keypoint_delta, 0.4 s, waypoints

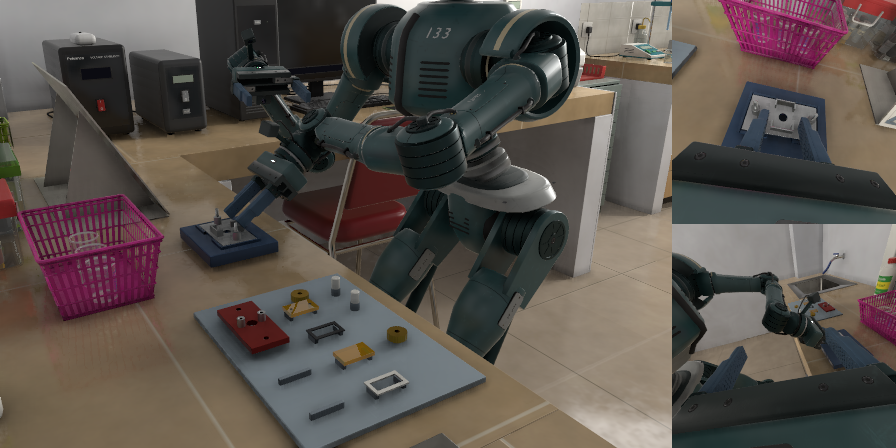R -116 206 1225, 42 20 -89, -90 -3 -43, 110. L -171 367 1003, -68 60 -42, -52 0 85, 42. Base. Camera 421, 0 36 93, 100 1 0

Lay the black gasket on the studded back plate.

R500500500 L523460451502501501502502501
